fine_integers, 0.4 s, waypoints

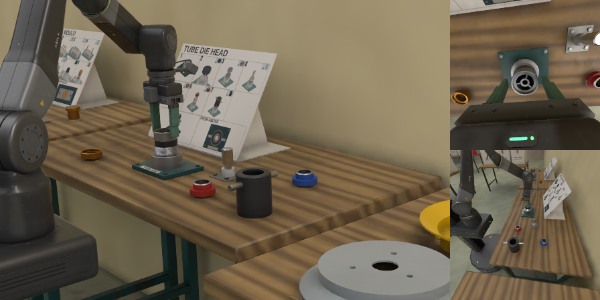R 541 200 104, 0 0 -100, 0 -100 0, 72. Base. Camera -432 -1356 523, 58 78 -25, 80 -60 -4
54065,20031,10392,31366,16,7,7220,0,0,0

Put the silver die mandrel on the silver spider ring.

56647,14225,13594,31387,16,30,7221,6,25,-2
